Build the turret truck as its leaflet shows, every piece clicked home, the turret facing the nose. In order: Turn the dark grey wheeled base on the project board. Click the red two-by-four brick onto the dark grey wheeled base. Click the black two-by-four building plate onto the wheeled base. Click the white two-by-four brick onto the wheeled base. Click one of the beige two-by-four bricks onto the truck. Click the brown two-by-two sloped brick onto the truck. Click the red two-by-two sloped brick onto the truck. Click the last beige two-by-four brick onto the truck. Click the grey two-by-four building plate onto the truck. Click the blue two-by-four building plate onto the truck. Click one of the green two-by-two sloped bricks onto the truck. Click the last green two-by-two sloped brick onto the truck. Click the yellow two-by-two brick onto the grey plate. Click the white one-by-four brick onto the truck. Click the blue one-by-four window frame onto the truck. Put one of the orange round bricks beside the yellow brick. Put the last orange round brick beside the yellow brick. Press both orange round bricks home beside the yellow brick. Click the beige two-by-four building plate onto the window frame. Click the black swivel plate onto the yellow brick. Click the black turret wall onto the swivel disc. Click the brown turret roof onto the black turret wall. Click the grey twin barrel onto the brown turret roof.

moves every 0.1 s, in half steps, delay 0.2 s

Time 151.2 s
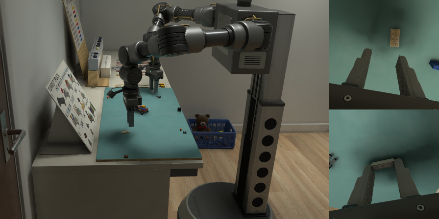C523 R493671731500600500441500580031e502568781 L470663593500600500479500598038e509567555

R478454413502542498500
R474474402502548500500e455482408
R473490398500552500500e459494405
R475498400498554500500e468504405 L500500500
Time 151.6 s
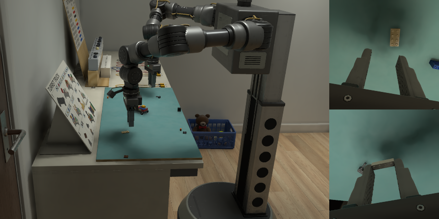C523 R490660718500600500460500592031e495562770 L470663593500600500479500598038e509567555

R476500403498554500500
R476500403500554500500
R475498400500554500500
R475498398500554502500
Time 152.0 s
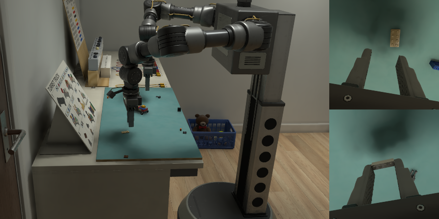C523 R484659696500600500498500600031e487562750 L470663593500600500479500598038e509567555

R476500403500552502500
R478502411500546502500e496504413
R482506422500540500500e502494416
R483516437500532500500e503502429
